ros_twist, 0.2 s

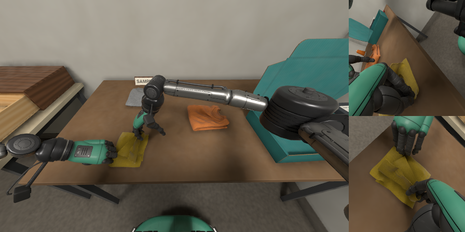R 443 92 53, 0 -30 -95, 0 95 -30, 84, tips 15 -2 125, 21 96 125, 4 96 126, -13 96 122, -28 97 106. L 355 244 16, 32 -8 -94, 2 100 -8, 0, tips 14 -42 124, 21 -49 125, 4 -48 125, -13 -47 122, -28 -49 109. Base. Head 0 35. Camera 163 0 451, 70 0 -71, 0 -100 0

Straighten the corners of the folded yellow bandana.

right_twist: {linear: {x: -0.001, y: -0.035, z: 0.003}, angular: {x: -0.04, y: 0.04, z: 0.00}}
right_gripper: {position: 0.083}
right_thumb: {thumb_x: 0.000, thumb_y: 0.000, thumb_z: 0.000}
right_index: {index_x: 0.000, index_y: 0.000, index_z: 0.000}
right_middle: {middle_x: 0.000, middle_y: 0.000, middle_z: 0.000}
right_ring: {ring_x: 0.000, ring_y: 0.000, ring_z: 0.000}
right_little: {little_x: 0.000, little_y: 0.000, little_z: 0.000}
left_twist: {linear: {x: 0.000, y: 0.000, z: 0.000}, angular: {x: 0.00, y: 0.00, z: 0.00}}
left_gripper: {position: 0.000}
left_thumb: {thumb_x: 0.000, thumb_y: 0.000, thumb_z: 0.000}
left_index: {index_x: 0.000, index_y: 0.000, index_z: 0.000}
left_middle: {middle_x: 0.000, middle_y: 0.000, middle_z: 0.000}
left_ring: {ring_x: 0.000, ring_y: 0.000, ring_z: 0.000}
left_little: {little_x: 0.000, little_y: 0.000, little_z: 0.000}
cmd_vel: {linear: {x: 0.000, y: 0.000}, angular: {z: 0.00}}
head: {pan: 0.00, tilt: 0.00}
